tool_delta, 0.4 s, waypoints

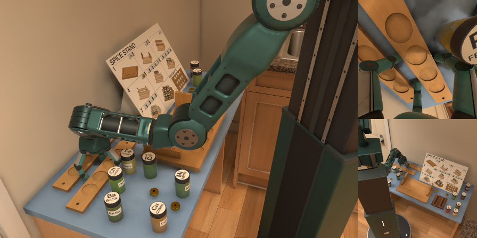R -260 665 693, 0 100 0, 16 0 -99, 83, tips 0 -49 152, 43 25 152, -44 25 152. Base. Camera 680, -2 57 82, 100 3 0

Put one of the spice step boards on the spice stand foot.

R500500502500500500478t500508500i496498500m505496500 B500500501
